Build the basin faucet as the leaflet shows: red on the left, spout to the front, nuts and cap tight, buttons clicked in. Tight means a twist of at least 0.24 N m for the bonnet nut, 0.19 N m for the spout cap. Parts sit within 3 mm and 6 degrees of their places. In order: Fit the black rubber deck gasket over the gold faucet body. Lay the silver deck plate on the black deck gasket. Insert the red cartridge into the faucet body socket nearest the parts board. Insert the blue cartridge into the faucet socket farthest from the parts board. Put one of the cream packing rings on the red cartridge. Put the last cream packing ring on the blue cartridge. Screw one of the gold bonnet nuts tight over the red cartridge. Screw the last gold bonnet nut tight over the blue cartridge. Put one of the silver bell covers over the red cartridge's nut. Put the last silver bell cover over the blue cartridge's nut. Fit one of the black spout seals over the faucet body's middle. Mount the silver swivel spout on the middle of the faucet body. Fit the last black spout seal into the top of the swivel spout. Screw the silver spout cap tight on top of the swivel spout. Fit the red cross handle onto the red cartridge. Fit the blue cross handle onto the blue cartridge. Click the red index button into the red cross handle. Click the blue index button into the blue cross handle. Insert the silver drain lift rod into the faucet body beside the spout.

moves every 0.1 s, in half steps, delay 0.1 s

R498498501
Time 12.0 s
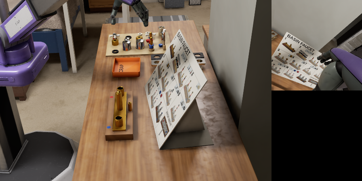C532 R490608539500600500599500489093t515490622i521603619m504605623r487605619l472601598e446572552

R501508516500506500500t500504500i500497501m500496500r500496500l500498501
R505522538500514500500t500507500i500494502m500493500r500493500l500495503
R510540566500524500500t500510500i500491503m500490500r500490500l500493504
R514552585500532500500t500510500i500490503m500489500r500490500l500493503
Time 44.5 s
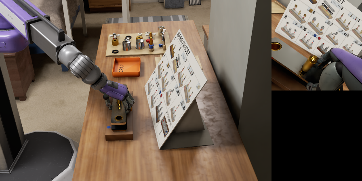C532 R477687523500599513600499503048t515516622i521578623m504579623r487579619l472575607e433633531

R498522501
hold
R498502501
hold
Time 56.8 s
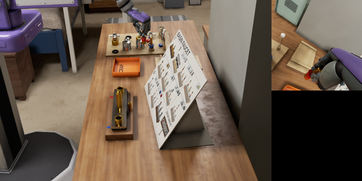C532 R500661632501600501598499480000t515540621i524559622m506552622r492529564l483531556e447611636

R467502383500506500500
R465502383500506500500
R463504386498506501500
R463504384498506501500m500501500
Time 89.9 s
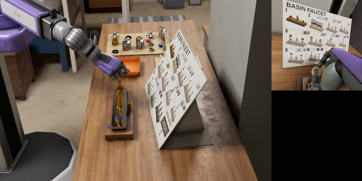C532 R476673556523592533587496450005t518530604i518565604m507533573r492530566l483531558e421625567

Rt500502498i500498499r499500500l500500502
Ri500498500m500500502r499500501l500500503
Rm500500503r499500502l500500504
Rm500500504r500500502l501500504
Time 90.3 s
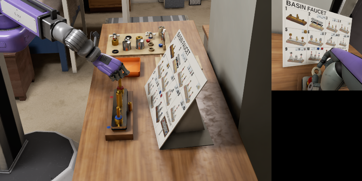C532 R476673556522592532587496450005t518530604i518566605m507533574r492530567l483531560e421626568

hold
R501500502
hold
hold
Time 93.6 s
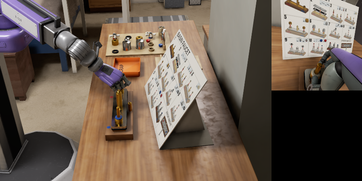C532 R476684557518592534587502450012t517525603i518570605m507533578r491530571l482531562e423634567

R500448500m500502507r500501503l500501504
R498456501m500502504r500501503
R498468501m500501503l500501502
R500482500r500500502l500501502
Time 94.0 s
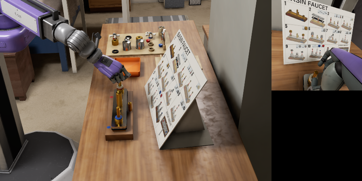C532 R476675557518592534587502450017t517522604i517573605m507535585r491531576l482532566e422627567

Rm500501501r500500502l500501502
R500498500l500500502
Rl500500503
hold
R503494510500502500500t500502500i500498500
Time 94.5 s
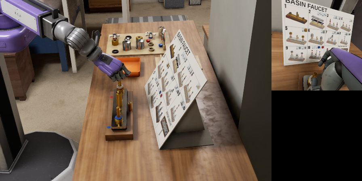C532 R476673556518592534587502450017t517522604i517573605m507536587r491531578l482532570e422625567

R512484528498506501500t500504499i500496499m500499497r500499497l501500499
R525484557499510502500t500501500i500499500m499500500r500500499l500500501
R538496583499514502500m500500501
R545506601497518503500
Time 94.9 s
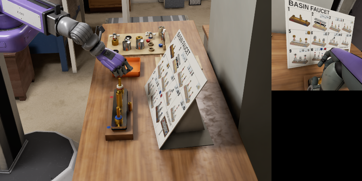C532 R479671564519593533584502446014t517525604i517571605m506536586r491531578l482532570e424623573

R549510607497520503500t500499500
R549510607496520501500
R549510607498520501500
R547510607498518501500
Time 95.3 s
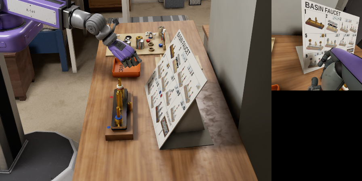C532 R490674585521594527576502435015t517524604i517571605m507536587r491531578l482532570e432624594

R547510607499518502500
R547510607498520501500
R545510606500520500500
R542510611500520500500
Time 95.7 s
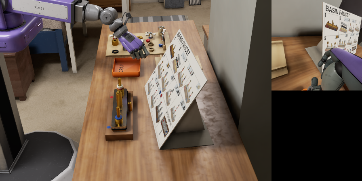C532 R499676607524595523566502425015t517524604i517571605m507536587r491531578l482532570e441626616

R539510609500520500500
R535510611500522500500
R532510612500522500500
R528510615500522500500
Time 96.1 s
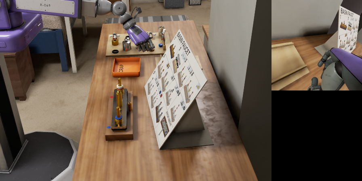C532 R507678629526595518554501416015t517524604i517571605m507536587r491531578l482532570e450628637

R524510614500522500500
R520512613500520500500
R514512617500520500500
R510512616500522500500
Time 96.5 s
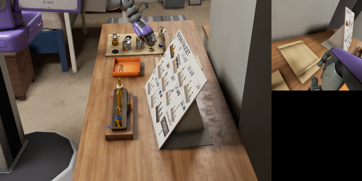C532 R512681652529595513541500409015t517524604i517571605m507536587r491531578l482532570e458630661

R506510615500522500500
R502512616499522498500
R495512616501522498500
R491512615501522498500
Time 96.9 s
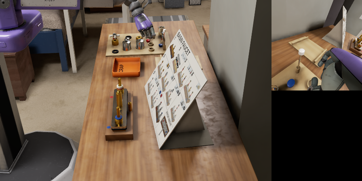C532 R513684676532594507526499403015t517524604i517571605m507536587r491531578l482532570e464633685

R489510615501520498500
R489510615501520498500
R487510616502522499500
R487512616501522498500
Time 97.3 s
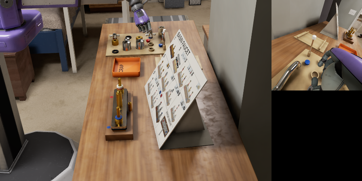C532 R512686699535594503511499401015t517524604i517571605m507536587r491531578l482532570e466636709

R487512616501522498500
R487518610501520498500
R490526596501518498500
R491536571501512498500
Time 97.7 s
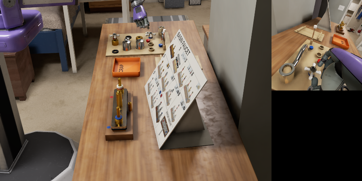C532 R509690722537593497495499400015t517524604i517571605m507536587r491531578l482532570e469639733

R494540539502506499500
R497532511
R498516501
R499502498502500499500
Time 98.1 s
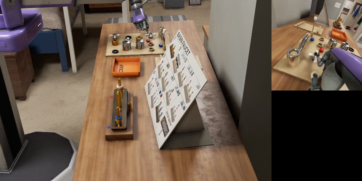C532 R508697730537593496491499400015t517524604i517571605m507536587r491531578l482532570e470646743

hold
hold
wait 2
R497496497
hold
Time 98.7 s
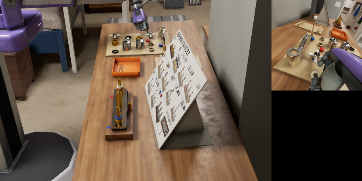C532 R509697730537593497491500400015t517524604i517571605m507536587r491531578l482532570e470646743

hold
hold
R499512498
R499524498
R498530499
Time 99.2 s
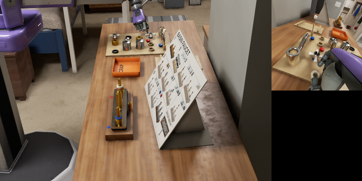C532 R508698730537593497491500400015t517524604i517571605m507536587r491531578l482532570e470647743

R498526499
R498516499
hold
hold
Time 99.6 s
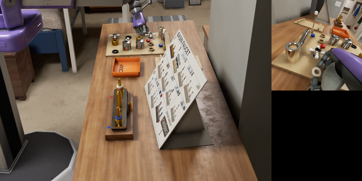C532 R508702729537593496491500400015t517524604i518571604m507536587r491531578l482532570e470651743

R500502500500502500500t500502500i499500502
R500502500502502499500t501505500i500497502
Rt501504500i500497501
Rt500500499i500496500
R500504500500498500500i500496500
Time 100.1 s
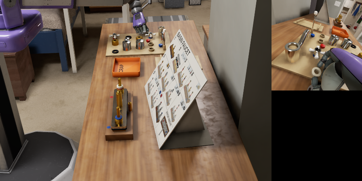C532 R508702730538593496490500400013t517525605i518569605m507536587r491531578l482532570e470651743

hold
Ri500496501
hold
Ri500496500
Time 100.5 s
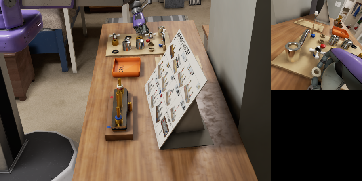C532 R508703729538593496491499400012t517524604i518565604m507536587r491531578l482532570e470652743

Ri500496500
Ri500496500
R499500498t501502500i500500501l501500500
R499494498t500505499i500499499m500499497r500499497l501500498
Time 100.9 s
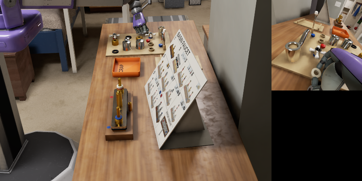C532 R508703729538593496491499400010t517524604i519561604m507536587r491531578l482532570e470652743

R500488500t500505499i500498499m500498496r500499496l502499496
R499482498m500498496r500499496
R499480496i501495499m500498496r500499496l502499496
R499482498t500501499i501496499m500498496r500499496l501500497
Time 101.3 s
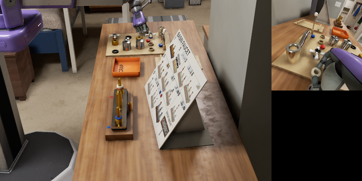C532 R508701730538593496491500400007t517527604i518563604m507534583r491530575l483531566e470650743

R499484498m500499496r500499496
R498488499r500499496
Rr500500497
hold
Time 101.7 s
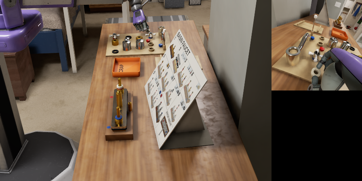C532 R508698729538593496491500400006t517527605i519563605m507533578r492529571l483531563e470648743

hold
R498474486
R495454466
R489448432
R485460404
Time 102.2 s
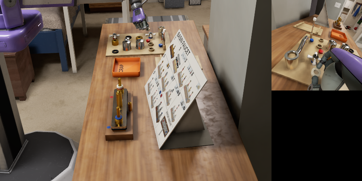C532 R508694727538593496491500400006t517527605i519563605m507533578r492530571l483531563e469644740

R484474386
R483482382498498501500
R484484384
R481484383
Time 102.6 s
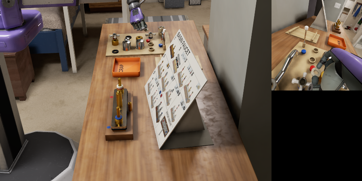C532 R505688706537593497492500400006t517527605i519563605m507533578r492530571l483531563e465638721

R481486381498500499500
R481486383
R483486382
R484484384
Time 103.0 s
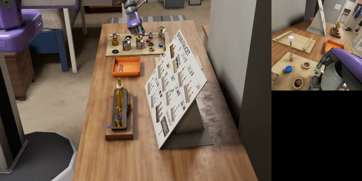C532 R502685682538593496493499400006t517527605i519563605m507533578r492530571l483531563e460636700

R483486382498498499500
R482486385
R481486383
R481484381i501495498
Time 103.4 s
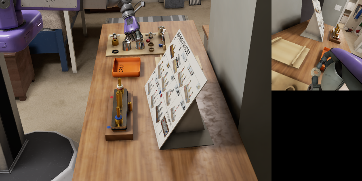C532 R499683659538592496494499400006t517527605i519563605m507533578r492530571l483531563e455634680

R483486382i501495497m500500499r500500497l501500500
R483486382498500499500t500502498m500500498l501500499
R483486382498498499500t500503498i501494497m500500497r500500496l501500498
R481484383m500500497r500499496
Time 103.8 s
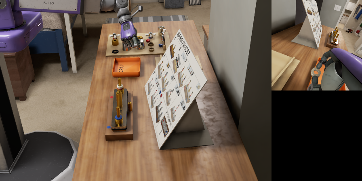C532 R495680636538592496494498400006t517527605i519562604m507533577r492530570l483531562e450631660

R481484383t500504498i500495498m500500497r500500496l501500499
R481486383498500499500
R483486382
R483486382
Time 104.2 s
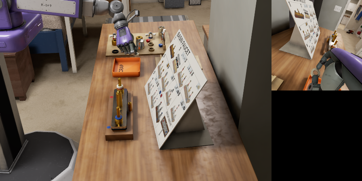C532 R492678612538592496495498400004t518529604i518562605m507533574r492529567l483531560e445629641

R483486382498500499500
R483486382
R483486382498498499500
R483486382
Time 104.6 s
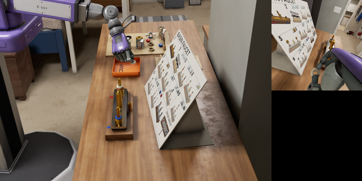C532 R488675588539592496496497400004t518529604i518562605m507533574r492529567l483531559e442627622

R484486384
R483486382498500499500
R484486384
R483486382
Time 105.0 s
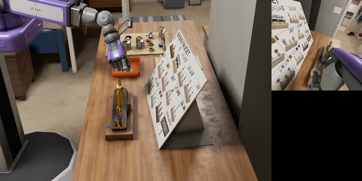C532 R485673565539592496497497400004t518529604i518562605m507533574r492529567l483531559e439625603

R484486384498500501500
R483486382
R483486382498500499500
R484486384498500499500
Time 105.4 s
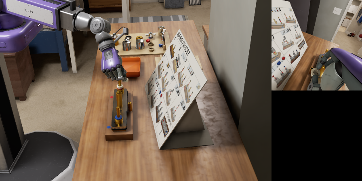C532 R482670541539592496498496400004t518529604i518562605m507533574r492529567l483531559e438624584

R483484382498498499500
R484488386
R486498392498500499500t498502499i501494497m500500499r499500497l500501500
R488512406
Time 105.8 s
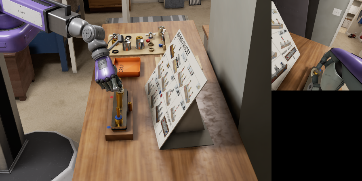C532 R478667518539592496499496400004t518529604i518562605m507533574r492529567l483531559e436622564

R491526440
R496534472
R498524494
Rt500501498i501495497m500500501r500500499l501500502
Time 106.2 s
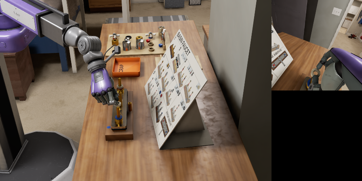C532 R477672504540592495499495400004t517529605i518562605m507533573r492529566l483531558e435626552

Rt500500499i501496498m500500503r500500501l501500503
Rm500500504r500500502l501500504
R500500500t500501499i501496498r500500502
Rm500500502l501500503
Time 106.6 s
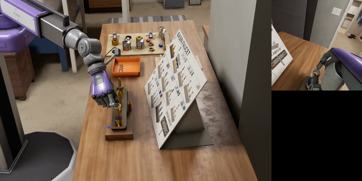C532 R476673504540592495499495400004t517528605i519562604m507533575r492529568l483531560e435627552

hold
R501500502
hold
hold
hold
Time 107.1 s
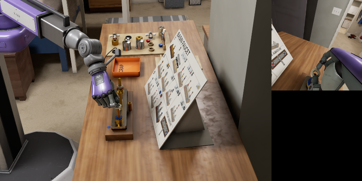C532 R477674504540592495499495400004t517528605i519561604m507533577r492529570l483531562e436627552

R499498502505500496500
R497498503510500493500
R496500501509500493500
R498504501
